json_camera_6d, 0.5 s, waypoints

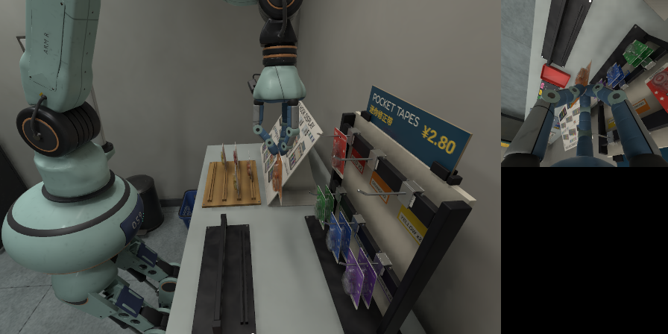R 56 -38 475, 4 94 34, 100 -4 1, 0, tips 0 -8 147, 6 4 146, -5 4 146. Base. Camera 530, -2 -85 -53
{"arm": {"position": [0.056, -0.038, 0.475], "rotation": [-0.023, -0.338, 0.941, 0.999, -0.041, 0.010], "gripper": 0.000, "thumb": [0.000, -0.008, 0.147], "index": [0.006, 0.004, 0.146], "middle": [-0.005, 0.004, 0.146]}, "base": [0.000, 0.000, 0.000]}

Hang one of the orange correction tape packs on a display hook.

{"arm": {"position": [0.114, -0.032, 0.456], "rotation": [-0.021, -0.327, 0.945, 0.999, -0.041, 0.008], "gripper": 0.008, "thumb": [0.000, 0.008, 0.137], "index": [-0.011, -0.006, 0.133], "middle": [0.014, -0.008, 0.132]}, "base": [0.000, 0.000, 0.000]}
